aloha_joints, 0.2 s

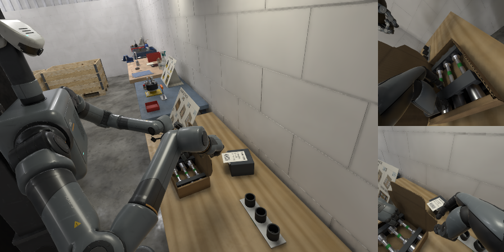R joints 18 65 -24 128 61 -55 53, 537 -154 1067, -7 47 -88, 99 15 0, 3, tips 17 32 123, 25 60 125, 6 44 75, -13 40 66. L joints 22 44 -45 110 52 -52 -34, 524 88 881, 26 6 -96, -19 98 1, 8, tips 16 -30 123, 25 -64 124, 6 -45 63, -14 -43 56. Torso joints 748. Base. Camera 273 -745 1548, 30 83 -48, 91 -40 -13
[0.377, 0.774, -0.793, 1.924, 0.903, -0.901, -0.593, 0.09, 0.016, -0.030, 0.123, 0.025, -0.064, 0.124, 0.006, -0.045, 0.063, -0.014, -0.043, 0.056, 0.311, 1.139, -0.422, 2.229, 1.056, -0.958, 0.921, 0.03, 0.017, 0.032, 0.123, 0.025, 0.060, 0.125, 0.006, 0.044, 0.075, -0.013, 0.040, 0.066, 0.748, 0.000, 0.000, 0.000]

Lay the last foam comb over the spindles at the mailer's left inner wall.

[0.347, 0.761, -0.808, 1.905, 0.841, -0.840, -0.611, 0.00, 0.018, -0.042, 0.120, 0.024, -0.053, 0.121, 0.006, -0.045, 0.063, -0.013, -0.043, 0.056, 0.312, 1.139, -0.423, 2.227, 1.057, -0.959, 0.920, 0.03, 0.017, 0.032, 0.123, 0.025, 0.061, 0.125, 0.006, 0.044, 0.075, -0.013, 0.040, 0.066, 0.748, 0.000, 0.000, 0.000]
